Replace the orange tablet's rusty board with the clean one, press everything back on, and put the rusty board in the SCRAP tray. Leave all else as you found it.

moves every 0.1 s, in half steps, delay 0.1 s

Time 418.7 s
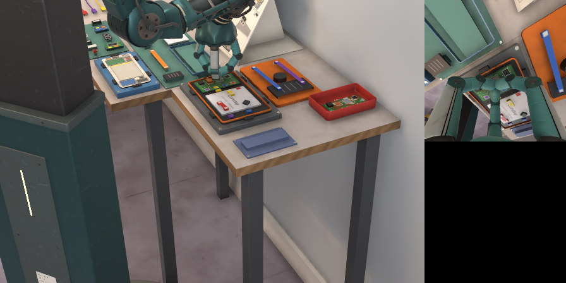C534 R496702614500600500580500440000t500492637i507504638m493504637e459642563

R502514502
R500514500
R500514500t500504498i494497497m505497497
R500516498t500507496i491495494m509495494
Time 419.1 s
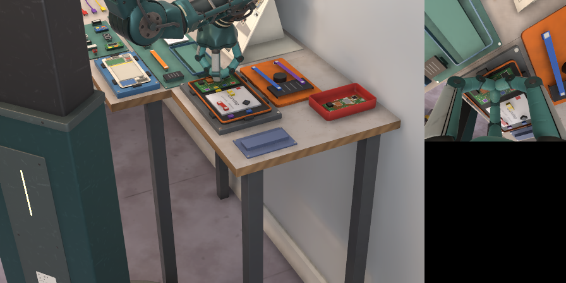C534 R497704614500600500580500440000t500492636i507504636m492504637e459641563

Rt500508495i489494492m511494492
hold
hold
R500504500
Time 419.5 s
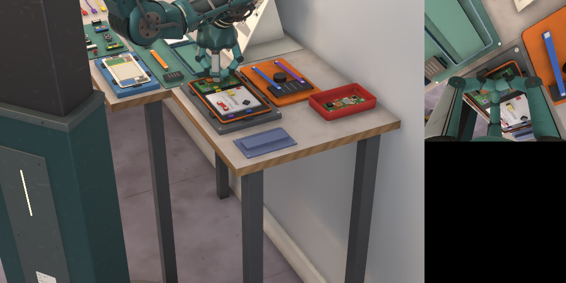C534 R497704614500600500580500440000t500494636i507504636m492504636e459641563

R500496498
R493490497
R487488494
R475494488
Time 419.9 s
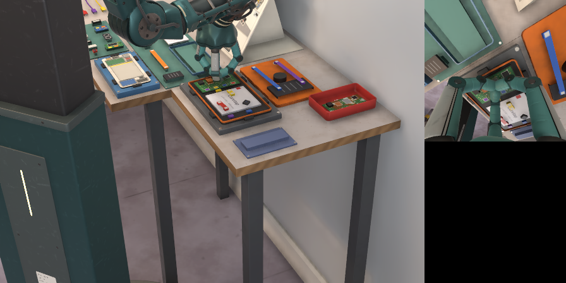C534 R496703614500600500580500440000t500494636i506504636m494504636e459642563

R469500486
R478508490
R491512498
R500516500
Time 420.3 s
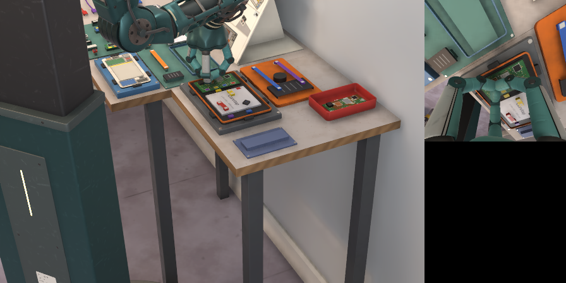C534 R492703612500600500580500440000t500494636i506504636m494504636e455643560

R500514500t500503498i495497497m505497497
R500514500t500505497i492496495m508496495
Rt500507495i490494493m510494493
Rt500507496
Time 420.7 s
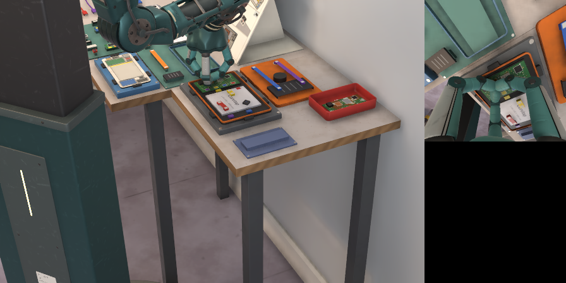C534 R492705612500600500580500440000t500493635i506504636m494504635e454643560

hold
R500512500m509495494
R500504500t500502498i495497496m505497496
R500496500t500494500i504502499m496502499
R500486500500504500500t500488501i510506501m490506501
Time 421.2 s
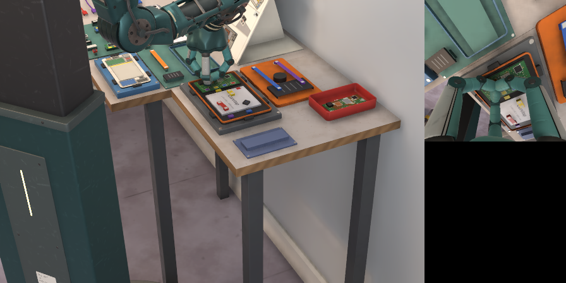C534 R492704611500600500580500440000t500493636i506504636m494504635e454643560

R502474500500512500500t500489501i510506501
R506462491500520500500
R512456479500526500500
R522468465500530500500
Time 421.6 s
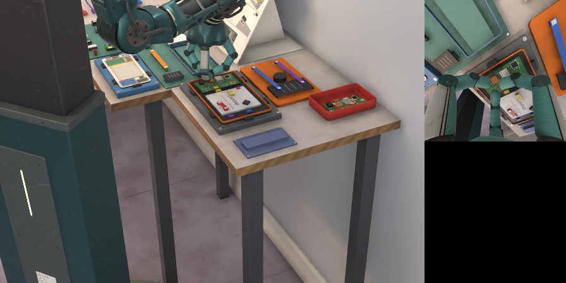C534 R492701611500600500577500436018t500482637i515508636m485508636e453643559

R530484454500532500500
R535496447500534500500
R536500442498534500500
R538500442498534500500
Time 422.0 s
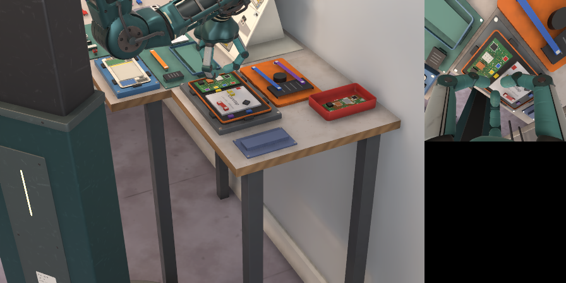C534 R497695603500600500561500421022t500481637i517510637m484509636e451644555

R536500444500534500500
R534500445500534498500
R533500447498532498500
R527500458498524500500
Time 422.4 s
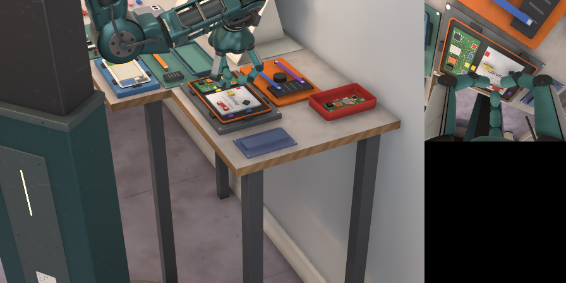C534 R505695590500600500536500407022t500481637i517510637m484509636e450644552

R519500472500516500500
R510500488500508498500
hold
hold
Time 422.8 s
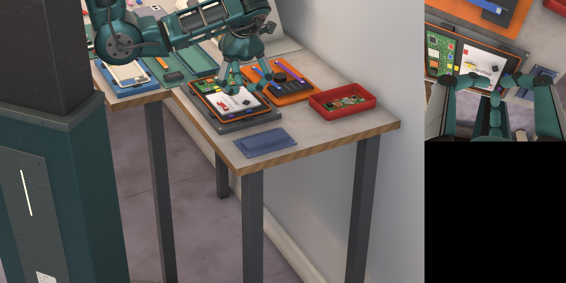C534 R510695583500600500523500403022t500481637i517510637m484509636e450644551

hold
R507512507
R515524513
R513540514
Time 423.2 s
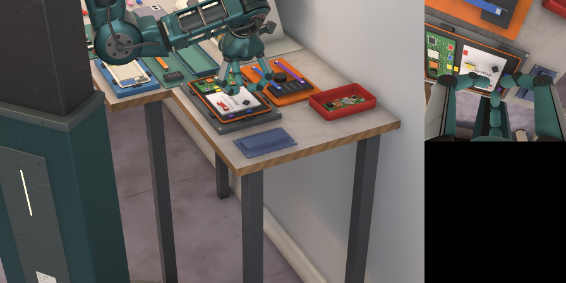C534 R510696584500600500523500403022t500481637i517510637m484509636e450644551

R506550509
R503542504
R500526500
hold
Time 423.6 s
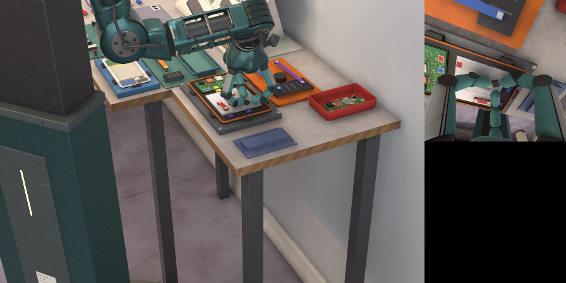C534 R512705586500600500523500403022t500481637i517510637m484509636e452644552

hold
R500504500t500503500i498499500m502499500
Rt500505500i496498500m504498500
hold
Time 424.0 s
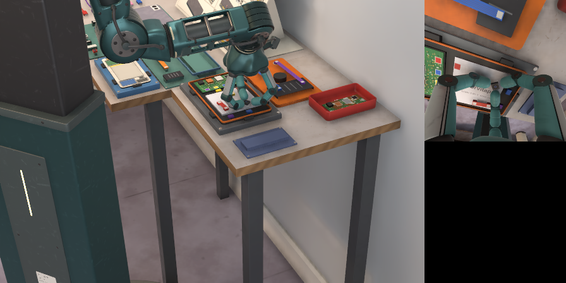C534 R512706586500600500523500403019t500483636i516509636m484509636e453644552

Rt500504501i496498501m504498501
Rt500501501i496498501m499500501
Rt500499500i499500500m501500500
Rt500501498i497498497m504498497
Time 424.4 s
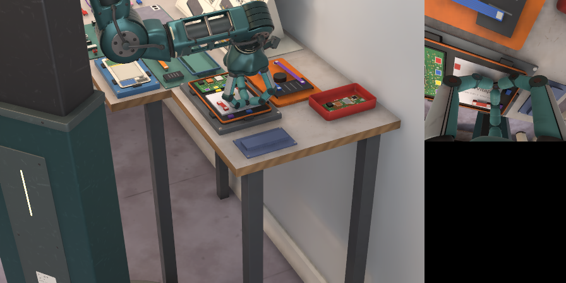C534 R512705586501600500523500403012t500486637i512507637m487508636e453644552

Rt500502498
Rt500503499i497498498m505497498
R498500500t500503499i496498498m505497498
R498498500i495497497m506497497
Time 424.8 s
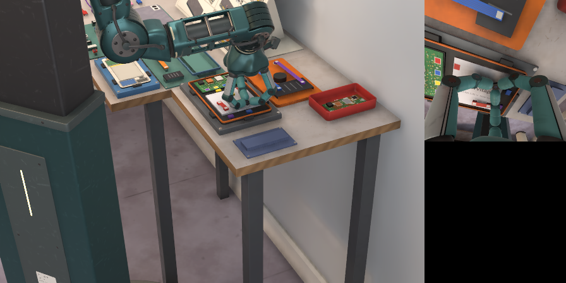C534 R512706586500600500523500403012t500486635i512507636m487507636e453644552

R498496500t500504498i494497496m506496496
R500492500i493496495m507496495
R500488500t500505497
R498484502500496500500i492495495m508495494
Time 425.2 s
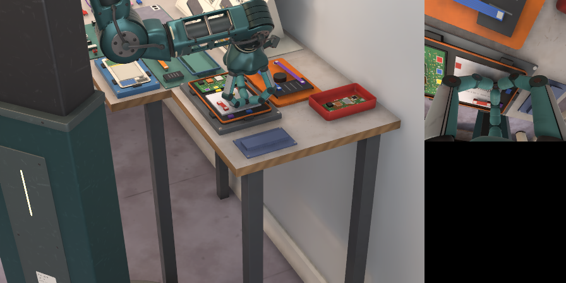C534 R512704586500600500523500403012t500487636i512507636m487507636e452644552

R496484511500486500500i491495494m509495493
R494486522500478500500t500506497
R490492532500472502500
R488496541500466502500
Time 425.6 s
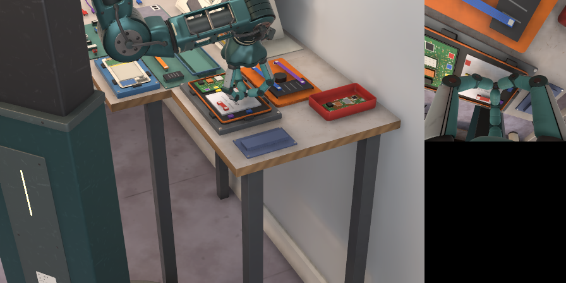C534 R511701589500600500534500406011t500487636i512507636m487507636e454644552

R486498545500464500500
R486500545500462500500
R484500546500462500500
R486500545500462500500
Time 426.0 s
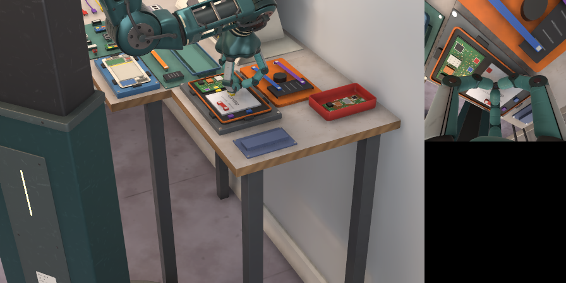C534 R508701598500600500558500419011t500487636i512507636m487507636e458643556

R486500545500464502500
R484500546500464502500
R484500546502462500500
R486500543502462500500
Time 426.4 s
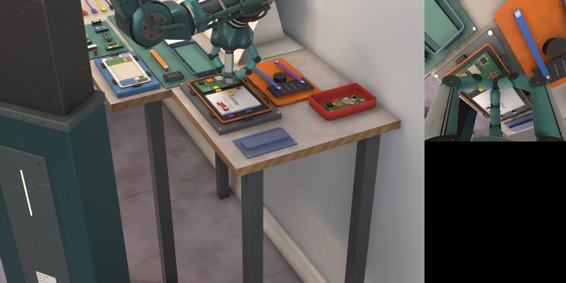C534 R505701608500600499578500437011t500487636i512507636m487507636e462641562

R488502541500466500500
R489504539500470500500
R491508528500476500500
R495514515500482502500
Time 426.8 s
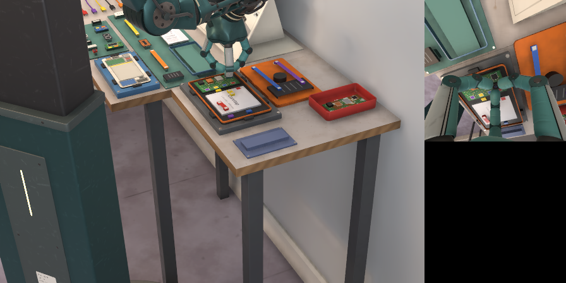C534 R502702617500600500591500458011t500487636i512507636m487507636e466639568

R499516504
R500516500500498500500
hold
R500504500
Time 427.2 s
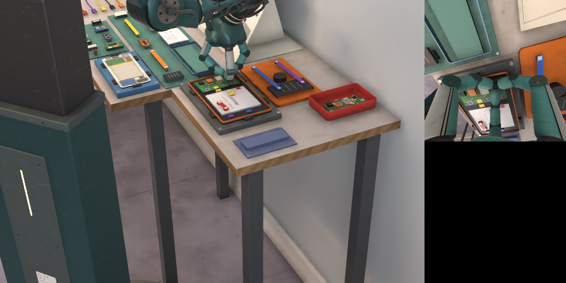C534 R502705618500600500593500463011t500487636i512507636m487507636e468637570

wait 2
Rt500504498i493496495m507495495
Rt500501499i497499498m503498498
Rt500499500i501500500m499500500
Rt500498500i501501500m499501500
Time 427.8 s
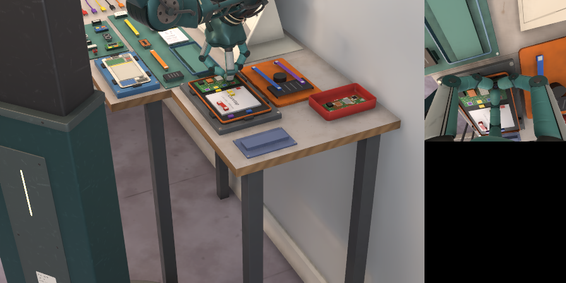C534 R502705618500600500593500463012t500486636i512507636m487507636e468637570

Rt500498500i502501500m498501500
Rt500497500i503502500m497502500
Rt500496500i503502500m497502500
Rt500497500
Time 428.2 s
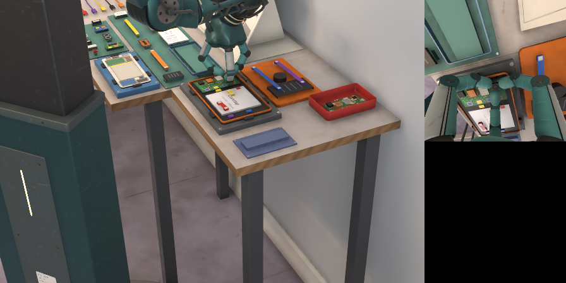C534 R502705618500600500593500463017t500483636i515508636m485509636e468637570

hold
hold
R500498500
R500494500
R500490500
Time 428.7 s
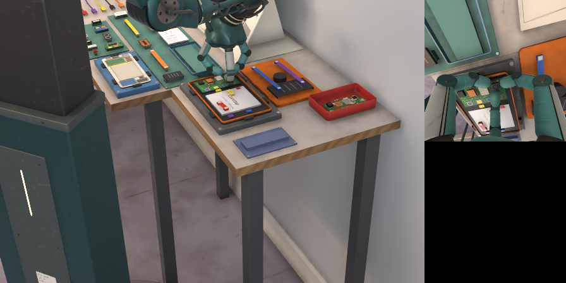C534 R502705618500600500593500463021t500481636i516509636m484510636e468637570

R500486500
R500486500
hold
hold
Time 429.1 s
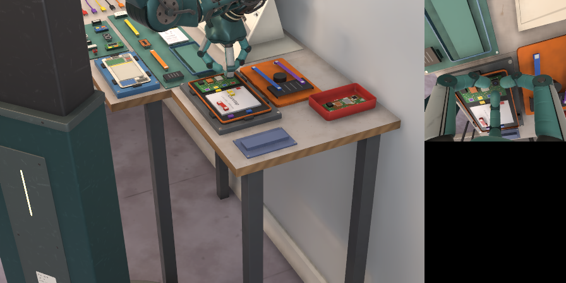C534 R502703618500600500593500463021t500481636i516509636m483510636e467638570

hold
Rt500505500i496498500m504498500
hold
Ri496498500m504498500
Rt500504500i496498500m504498500
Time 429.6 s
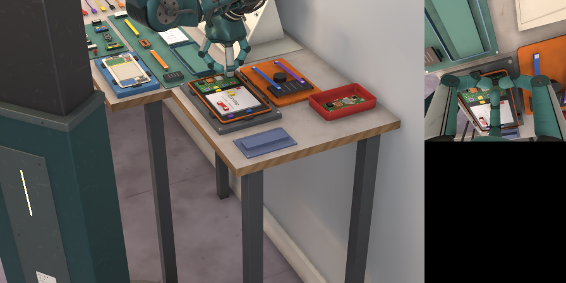C534 R502702618500600500593500463014t500485636i513508636m486508636e467638570

Rt500503501i496498500m504498500
Rt500503501i496498500m504498500
Rt500504500i496498500m504498500
Rt500505500i496498500m504498500
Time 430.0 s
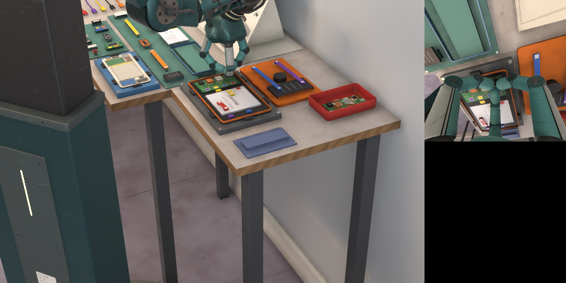C534 R502702618500600500593500463005t500489637i509505636m490506636e467638570

Rt500505500i496498500m504498500
Rt500504500i496498500m504497500
R500504500t500502498i496498497m504498497
R500510500t500503498i495497497m504497497
R502516500t500504497
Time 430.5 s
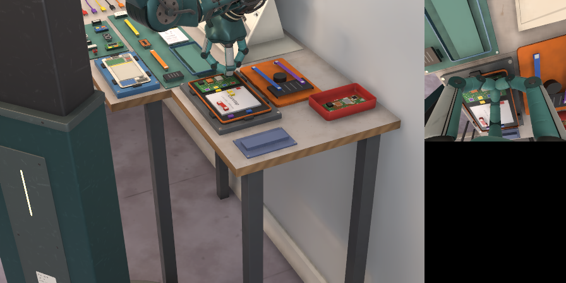C534 R502703618500600500593500463000t500492638i507504638m493504638e467638570

R502516500
R500518498t500506496i492496494m508495494
Rt500508495i489494492m511493492
R502516500t500509495i489494492m512493492
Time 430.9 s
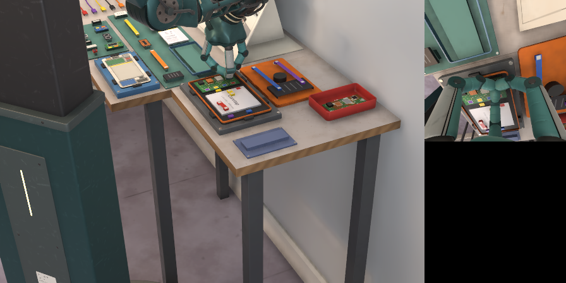C534 R502704618500600500593500463000t500493637i507504637m492504637e468637571

R502514500m511494493
hold
R502510500t500506496i491495494m509495494
R502502500t500499498i498499497m502499497
R502496500500502500500t500492500i506504500m494503500
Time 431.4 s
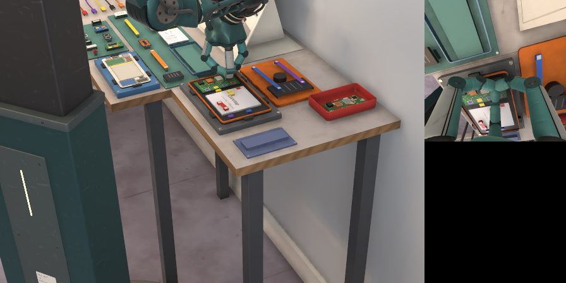C534 R502704618500600500593500463000t500493636i506503636m493504636e468637571

R500490500500508500500t500490501i509505501m492505501
R498484500500518500500t500492501
R498482498500528500500m495503501
R500480498500534500500m498501500
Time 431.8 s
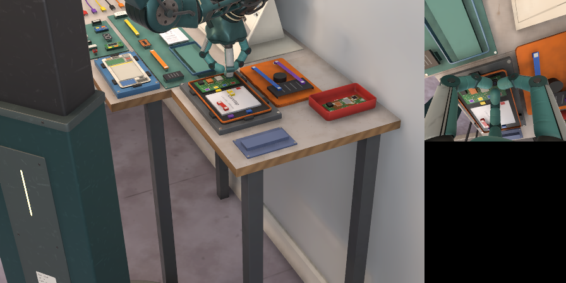C534 R502703618500600500590500457014t500484636i513507636m487507636e467638569

R500480500500536500500
R502482500500536500500
R502480498500536500500
R499482494500536500500
